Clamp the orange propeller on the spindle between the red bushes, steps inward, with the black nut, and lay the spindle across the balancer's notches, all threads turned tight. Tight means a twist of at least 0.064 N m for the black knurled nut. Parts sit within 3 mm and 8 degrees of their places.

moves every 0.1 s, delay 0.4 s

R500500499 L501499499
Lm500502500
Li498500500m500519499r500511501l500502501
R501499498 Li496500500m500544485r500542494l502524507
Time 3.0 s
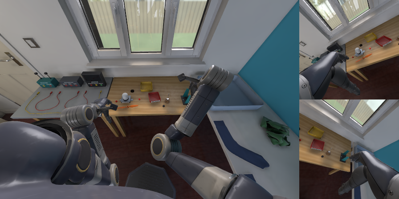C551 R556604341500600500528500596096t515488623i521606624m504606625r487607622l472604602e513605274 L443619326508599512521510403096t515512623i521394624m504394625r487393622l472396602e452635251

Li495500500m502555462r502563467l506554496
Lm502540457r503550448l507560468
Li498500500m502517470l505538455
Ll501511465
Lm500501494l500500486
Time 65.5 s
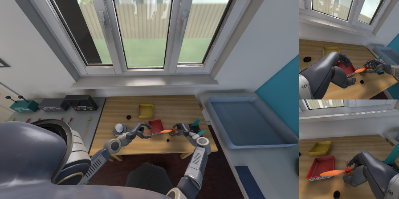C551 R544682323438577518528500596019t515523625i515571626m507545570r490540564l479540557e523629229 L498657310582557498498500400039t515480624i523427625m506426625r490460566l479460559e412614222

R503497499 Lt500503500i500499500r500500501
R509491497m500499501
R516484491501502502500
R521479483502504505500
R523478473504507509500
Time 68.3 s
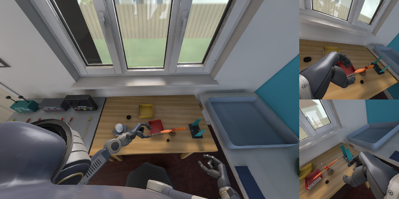C551 R570657271449557564578500562019t515523625i515571626m507544574r490540566l478540559e504618238 L498657310582557498498500400033t515477624i523430625m506429625r490460566l478461559e412614222

L502501499500501500500
L505503497500502501500
L510506495499504501500
L516509494499506501500e508509505
L523512491499509501500e512512507
L529513489500511501500e516515509
L534514486500514501500e518517512
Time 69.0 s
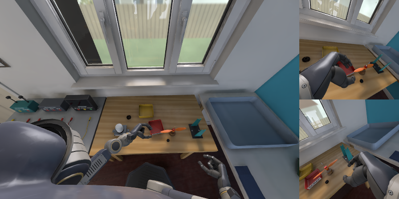C551 R570657271449557564578500562019t515523625i515571626m507544574r490540566l478540559e505618238 L500659309582558495495500400033t515477624i523429625m506429625r490460566l478461559e413615223

L538513485501517501500e521518515
L542512483502520500500e524518519
L545511481503522500500e526519522
L546508480504524500500e528518525
L546506480506526500500e530517528
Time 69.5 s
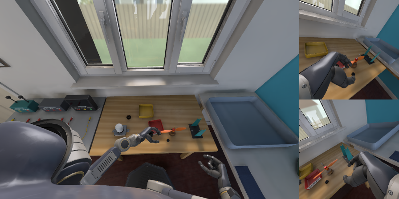C551 R570657271449557564578500562019t515523625i515571626m507544574r490540566l478540559e504618238 L516666302577559477472499404033t515477624i523429625m506429625r490460566l478461559e421623229

L544503481509528500500e531515532
L540501482511530500500e532512535
L535499485512531499500
L529499489513531499500
L522498492514531499500
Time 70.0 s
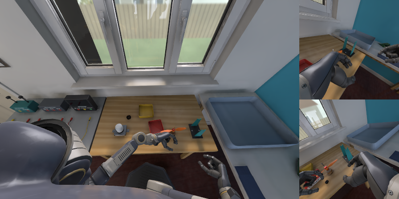C551 R570657271449557564578500562019t515523625i515571626m507544574r490540566l478540559e504618238 L540670290560563450431508428033t515477624i523429625m506429625r490460566l478461559e437632243

L515497498514531499500e528498543
L508497504515531500500e525494545
L501498511515529501500e524490544
L496497515514528501500e522487542
L491495521512526501500e519484540
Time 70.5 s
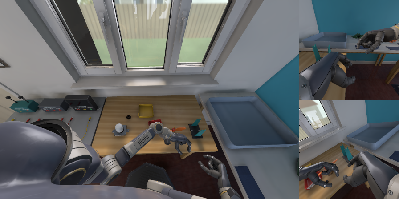C551 R570657271449557564578500562019t515523625i515571626m507544574r490540566l478540559e504618237 L553670284527576441404521483033t515477624i523429625m506429625r490460566l478461559e454634265

L488494524511524502500e517482538
L485492526510522503500e515481535
L483491527509520504500e512481532
L482490527508518504500e510481529
L483490526506515503500e508481525
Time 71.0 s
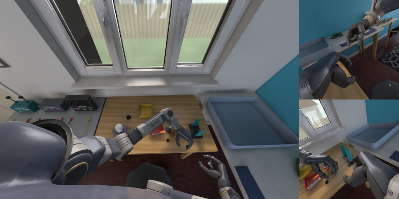C551 R570657271449557564578500562019t515523625i515571626m507544574r490540566l478540559e504618237 L549669295498589455409517538033t515477624i523429625m506429625r490460566l478461559e466627287

L484490523505512503500e506483521
L486491519504510503500e505485517
L488492515503508503500
L491493511502505502500
L495496506501503501500
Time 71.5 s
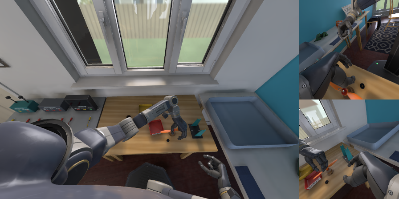C551 R570657270449557564578500562019t515523625i515571626m507544574r490540566l478540559e504618237 L540665310481594471425504566033t515477624i523429625m506429625r490460566l478461559e470617301

hold
hold
L500493499501491501500
L499487498502482503500
L498482498502475504500
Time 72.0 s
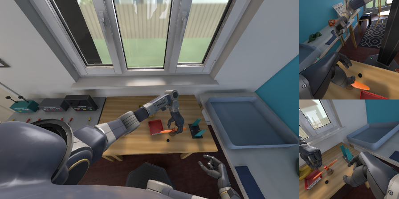C551 R570657270449557564578500562019t515523625i515571626m507544574r490540566l478540559e504618237 L536662316475594476431500572033t515477624i523429625m506429625r490460566l478461559e472614305

L499479498503471504500
L499479498503469505500
L499480498502468505500
L500483498502468505500
L500485498503469505500
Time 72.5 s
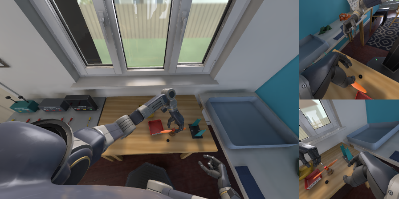C551 R570657270449557564578500562019t515523625i515571626m507544574r490540566l478540559e504618237 L536655315480594472411494544033t515477624i523429625m506429625r490460566l478461559e464620300

L499487498503469505500
L499489497503469505500
L499491497503469505500
L500493497502469505500
L500496497502469505500
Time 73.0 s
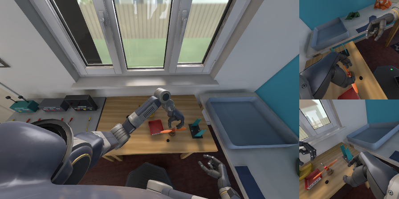C551 R570657270449557564578500562019t515523625i515571626m507544574r490540566l478540559e504618237 L536647315488594468401485492033t515477624i523429625m506429625r490460566l478461559e459625292

L499498497503469505500
L499501497503469505500
L500502497503468505500e504501497
L500504497503468506500
L499505497503469505500
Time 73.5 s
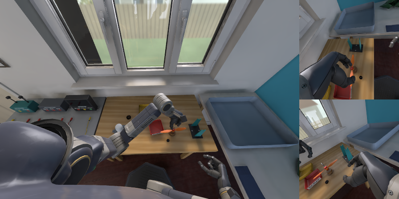C551 R570657271449557564578500562019t515523625i515571626m507544574r490540566l478540559e504618237 L536643314499595469424479438033t515477624i523429625m506429625r490460566l478461559e458629284

L500508497503469505500
L500510497503469505500
L500513497503469505500
L500515497503468505500
L500518497503468505500
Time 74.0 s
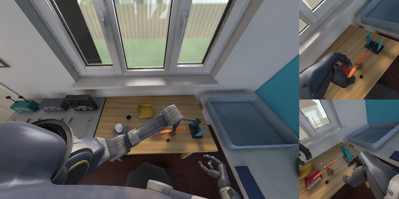C551 R570657271449557564578500562019t515523625i515571626m507544574r490540566l478540559e504618237 L537646313507597477480479404033t515477624i523429625m506429625r490460566l478461559e462630281

L500521497503469505500
L500524497503469505500
L500527497503468504500
L500530497503468504500
L500531497503469504500
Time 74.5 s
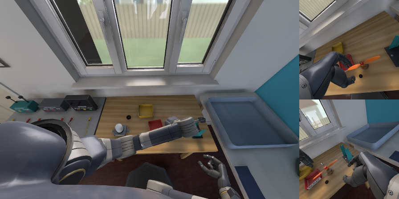C551 R570657271449557564578500562019t515523625i515571626m507544574r490540566l478540559e504618237 L537655312508599488539485409033t515477624i523429625m506429625r490460566l478461559e471628281

L500532497502469505500
L501532498502470505500
L501534498502475504500
L499534498502481502500
L498527498501490501500
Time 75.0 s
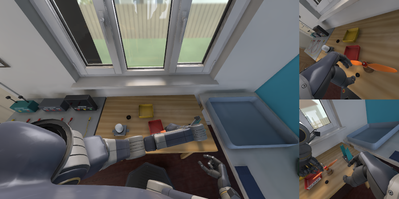C551 R570657271449557564578500562019t515523625i515571626m507544574r490540566l478540559e504618237 L537672311504600497584495446033t515477624i523429625m506429625r490460566l478461559e483623280

L498518499
L498508500
hold
hold
hold
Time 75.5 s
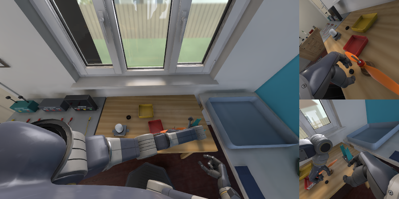C551 R570657271449557564578500562019t515523625i515571626m507544574r490540566l478540559e504618237 L537687311500600500596500473033t515477624i523429625m506429625r490460566l478461559e493617279

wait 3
L495502498
L492505495
L490508494
L491509494
L493510496
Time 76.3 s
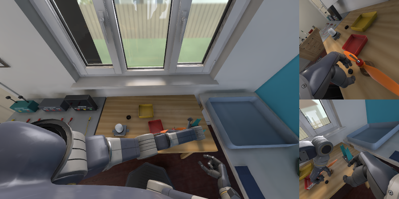C551 R570657271449557564578500562019t515523625i515571626m507544574r490540566l478540559e504618237 L537688311500600500596500472033t515477624i523429625m506429625r490460566l478461559e492618279

L497509498
L499507499
L499504499
hold
hold
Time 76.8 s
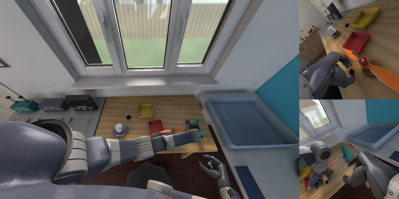C551 R570657271449557564578500562019t515523625i515571626m507544574r490540566l478540559e504618237 L533692309500600500596500472033t515477624i523429625m506429625r490460566l478461559e489621278

R505487498
R512474496 Lt500500501
R517465495
R518461494 Li501499501
R514467495
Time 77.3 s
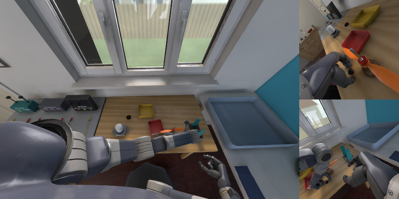C551 R571655270449557564578500562019t515523625i515571626m507544574r490540566l478540559e505618237 L533694309500600500596500472033t515477624i523429625m506429625r490460566l478461559e490620278

R510477496e513509491 Lt500502500
R505488498e507505492
hold
L499503499500500500500i500499499
hold
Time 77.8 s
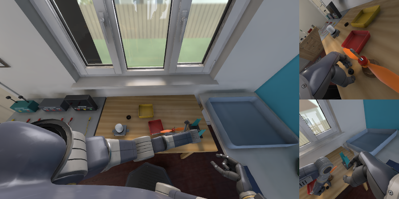C551 R579639268449558564578500562019t515523625i515571626m507544574r490540566l478540559e512623236 L533694309500600500596500472032t515476625i524429626m506429625r490460566l478461559e489620278

hold
Li500500501
Lt500503501
R498499499
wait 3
Lt500495500i500506500m500504500
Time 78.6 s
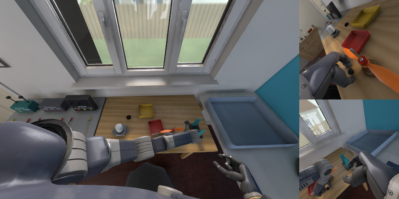C551 R580637268449557564578500562019t515523625i515571626m507544574r490540566l478540559e514625233 L533694309500600500596500472032t515477624i524429626m506429625r490460566l478461559e490620278

hold
Lt500494500i500507500m500504501
L498503499t500493499i500508499m500504500
Li500507499m500505500
Lt500494500i500507500m500505500
Li499505500m500505500
Lt501494500i499505500m500505500
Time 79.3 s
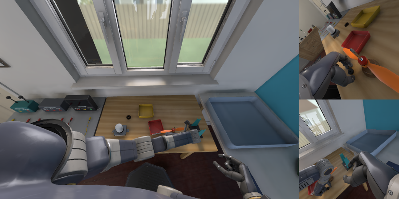C551 R580637268449557564578500562019t515523625i515571626m507544574r490540566l478540559e513625234 L533694309500600500596500472025t515474625i524434626m506433626r490460566l478461559e490620278

Lt501496499m500501499
Lt501490497i499504498m500503498r500500499l501499499
Lt502483495i499506497m500506497r500500497l501499498
Lt502478493i499508497m500508497l501499497
L496498499t502480494r500500497
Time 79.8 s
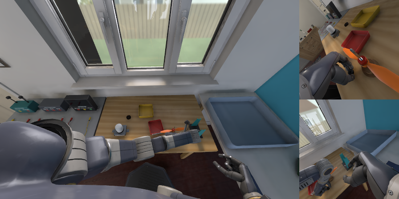C551 R580637268449557564578500562019t515523625i515571626m507544574r490540566l478540559e513625234 L533694309501600500596499472016t515471625i524442626m506439626r490460566l478461559e489620278

L496489498500501501500r500500497l500500498
L496477493502506500500t501485496i498506498r500500497l500500498
L494468484503513499500t501488497i498505498m499507497r500500497l500500498
L490465479503518498500t501486496r500500497l500499498e467518492
L491468480503520498500t502484495i498506497m499508496l500499498e471516487
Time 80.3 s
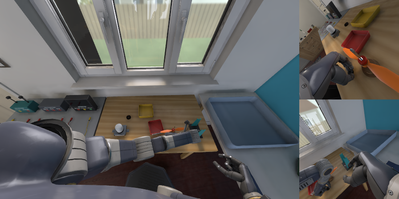C551 R579637268449557564578500562019t515523625i515571626m507544574r490540566l478540559e513625233 L532693309500600500596500472012t515469624i524444625m507439626r490460563l479460556e488621277

L492474483502520499500t502482494i499507497m500509496r500499497l500499498e478514474
L493476487502520500500i499508497l500499498e481511470
L494476495502523500500e479509478
L495475503502528500500m499509496r500499499l500499499
L497476511501530500500
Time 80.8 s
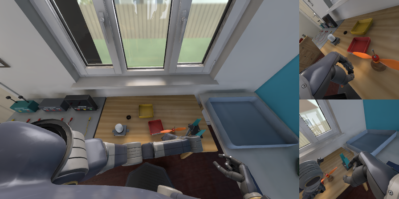C551 R580637268449557564578500562019t515523625i515571626m507544574r490540566l478540559e513625233 L530677301504600504584499446013t515469625i523443625m506439625r490460559l479459553e474630270

L499479518500531501500
L503484529500531502500r499498499
L507489540500530503500
L511495545500528504500
L514500543500524505500
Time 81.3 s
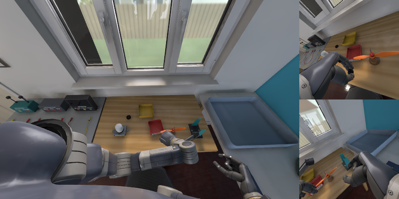C551 R580637268449557564578500562019t515523625i515571626m507544574r490540566l478540559e513625234 L527664302506600503549500413012t515469624i524444625m506439625r490458556l478458551e462634264

L514504528500515503500
L512507510
L507506499500501500500
Lt501488497i498505499m500507497
hold
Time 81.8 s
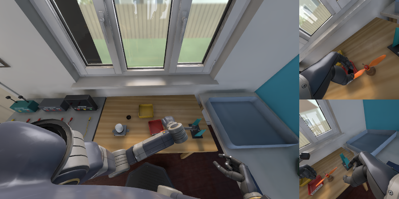C551 R580637268449557564578500562019t515523625i515571626m507544574r490540566l478540559e513625233 L532660321501600501504501400012t515469624i524444625m506439625r490457556l478458551e463633267

hold
L499500500t501487496
hold
R500502500499499499500
R500505500
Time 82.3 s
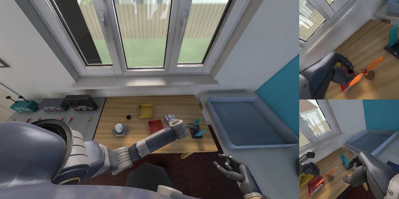C551 R580637268449557564578500562019t515523625i515571626m507544574r490540566l478540559e513625233 L536662324500600501498501400013t515469625i524443626m506439625r490457556l478458551e464633268

R500507501498498499500e500500493
R500510501496497498500e500501490
R500513501495496497500e501501490
R500515502495496497500e502501489
R501517503494495496500e502501487
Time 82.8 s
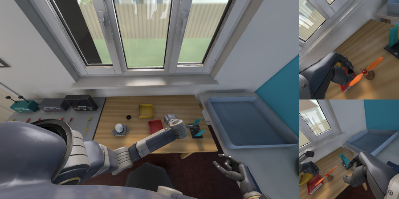C551 R580639268449559563577500563019t515523625i515571626m507544574r490540566l478540559e513625232 L535662324500600501498500400013t515469624i524443626m507439625r490457556l478458551e464633268

R500519504494494496500e504502485
R499521506494494497500e504502484
R499520509494494498500e505502483
R498519512495495499500e507501483
R496517517497497502500e507501482
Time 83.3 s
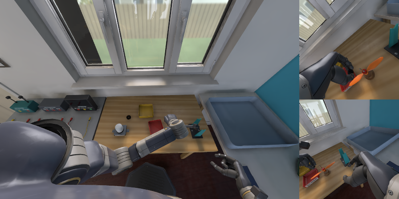C551 R580646269447566553573502569019t515523625i515571626m507544574r490540566l478540559e514625227 L535662324500600500498500400013t515469624i524443626m507439625r490457556l478458551e464633268

R492514523500499507500e509501481
R487509529502502512500e510501480
R483505533502506518500e511501480
R478502536503508524500e513501481
R474499538503510529500e515501481
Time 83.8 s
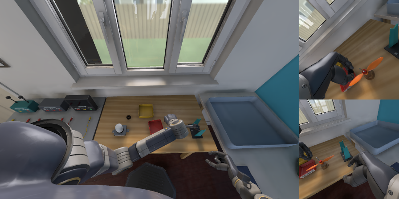C551 R579658276442571541565509575019t515523625i515571626m507544574r490540566l478540559e519627216 L535662324500600500498500400013t515469624i524443626m507439625r490457556l478458551e464633268

R471497537502511533500e516500481
R468498535500512537500e516499482
R466500531498513539500e517499482
R465503527495515541500e518498481
R465508521493516541500i500499500e520497480
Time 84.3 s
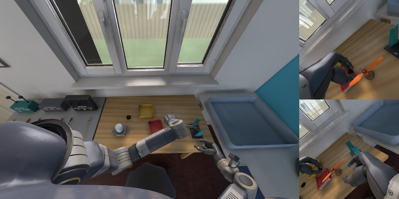C551 R567659296424539553565534568019t515523625i515571626m507544574r490540566l478540559e527627205 L535662324500600500498500400013t515469624i524443626m507439625r490457556l478458551e464633268

R468515515492516537500e522496481
R474521509491516526500e522496484
R481524504492514512500e521496487
R488523500495511499500e520497490
R492521498497509488500e519498493
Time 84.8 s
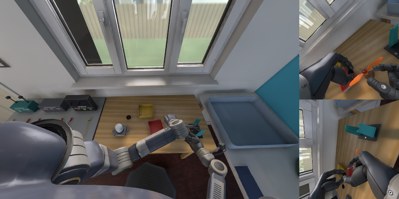C551 R550659313432487572538578550019t515523625i515570626m507544574r490540566l478540559e537626195 L535662324500600500498500400013t515469624i524443626m507439625r490457556l478458551e464633268

R495518497498506481500e517499496
R498515496498504476500e515499498
R500511495498502472500e514500499
R501509494498501471500e514500500
R502507494498500471500e513500501
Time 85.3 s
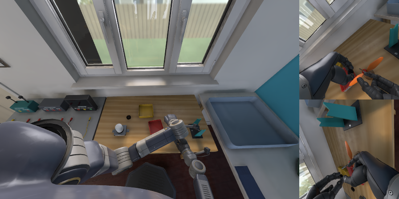C551 R542672315450490586542584534019t515523625i515570626m507543574r490540566l478540559e548625190 L535662324500600500498500400013t515469624i524443626m507439625r490457556l478458551e464633268

R503505493497500472500e511500502
R503504492497499474500e510500502
R504503492497499476500e509500502
R503502492496500478500e508501502
R503501492496500480500e507501502
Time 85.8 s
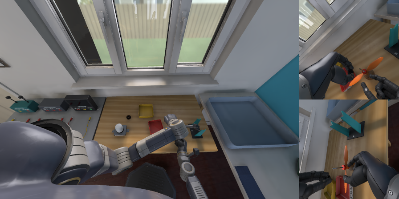C551 R543678312454520587579553529019t515523625i515570626m507543574r490540566l478540559e555625190 L535662324500600501498500400013t515469624i524443626m507439625r490457556l478458551e464633268

R503500493497500482500e506500502
R502500493497500485500e505500502
R502500494497500488500e505500502
R502500495498500491500e504500501
R501499496499500493500e502500501
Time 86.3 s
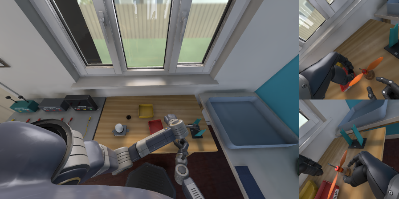C551 R546680308466542584594521528019t515523625i515570626m507543574r490540566l478540559e559625191 L535662324500600500498500400013t515469624i524443626m507439625r490457556l478458551e464633268

R500499497499500495500e501501501
hold
hold
hold
L504499499
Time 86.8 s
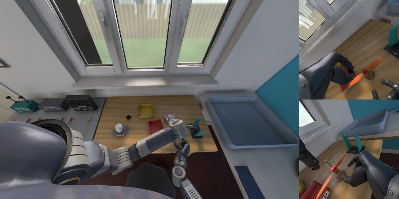C551 R547681305476552582596502528019t515523625i515570626m507543574r490540566l478540559e561625191 L535662324500600500498500400013t515469624i524443626m507439625r490457556l478458551e464633268

L509499499
L513499499
L515499499500501499500
L512500499
R499500500 L508500499t500488497m499507497
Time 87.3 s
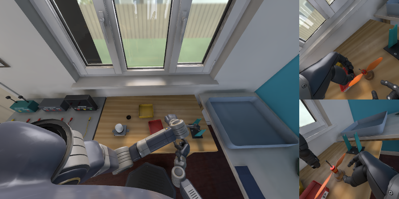C551 R547681305477553581596500527019t515523625i515570626m507543574r490540566l478540559e561625191 L538662324500600500498500400013t515469624i524443626m507439625r490457556l478458551e466632269

R498503504 L503502499
R497506509 L500504499
R496508514 L499506499
R495510516 L499508500
R494509516 L499511499
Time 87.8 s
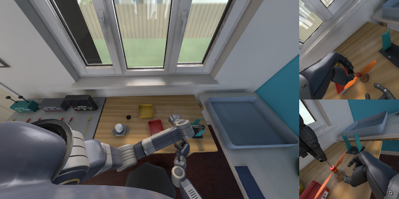C551 R547682306477553581596500527019t515523625i515570626m507543574r490540566l478540559e561625192 L543663324500600500498500400013t514469625i524444626m506439625r490457556l478458551e470631271

R494506515 L498516499t502486496m500507497
R495503514 L499518499t501485495m500509496
R496502513 L499517499t502489496i499504498m500504499
R496501512 L499513499
R496500510 L499510500m500502500
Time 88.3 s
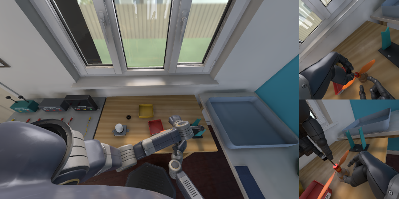C551 R545686314477553582596500527019t515523625i515570626m507543574r490540566l478540559e559629199 L543667324500600500498500400006t514465624i523448624m506440624r490457556l478458551e469631271

R497500509 L499507501i500503499
R498501506 L499505501t501493498
Lm500501500
Lt501492497i499504499
R499499500
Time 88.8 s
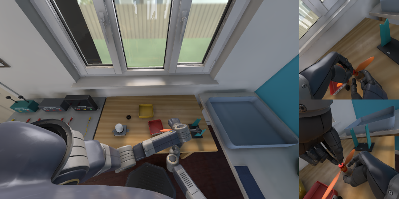C551 R544687321477553582596500527019t515523625i515570626m507543574r490540566l478540559e557631206 L543674324500600500497500400000t516457621i522450623m506447622r490457556l478458551e468632270

Lt501491497i499505498m500501500
hold
L499500500
Li499506498m500501500
hold
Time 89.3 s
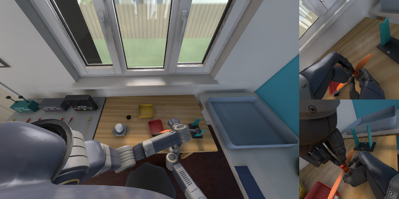C551 R543687322477553581596500527019t515523625i515570626m507543574r490540566l478540559e556632208 L543675324500600500497500400000t515457622i523449624m506449622r490457556l478458551e468632270

Lt502491497
Li498505498
Lt501500500i499497500m501495502r500501502l500501501
L499500501t500513502i502487501m501485503r500503505l501502505
Lt500519502i501482501m501484503r500502506
Lt499518502i500484501m500485502r500501505
Li499491500l500500502
